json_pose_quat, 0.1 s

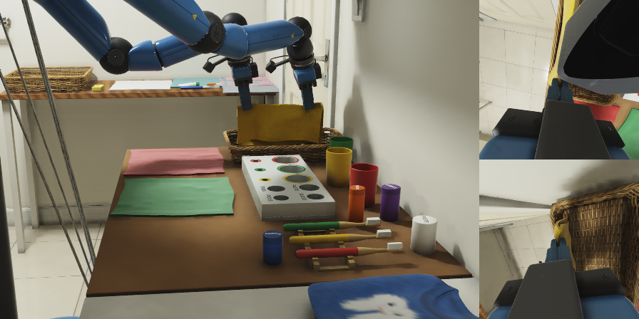R 770 -118 133, 33 12 -94, -48 -84 -28, 4. L 615 -28 134, 22 3 -98, -49 -86 -13, 6. Base. Camera -379 -1379 447, 56 78 -27, 81 -58 0
{"right": {"position": [0.770, -0.118, 0.133], "rotation": [0.105, -0.947, 0.267, -0.143], "gripper": 0.004}, "left": {"position": [0.615, -0.028, 0.134], "rotation": [0.043, -0.960, 0.259, -0.101], "gripper": 0.006}, "base": [0.000, 0.000, 0.000]}

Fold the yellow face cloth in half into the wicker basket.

{"right": {"rotation": [0.106, -0.947, 0.266, -0.143], "gripper": 0.003}, "left": {"gripper": 0.008}}
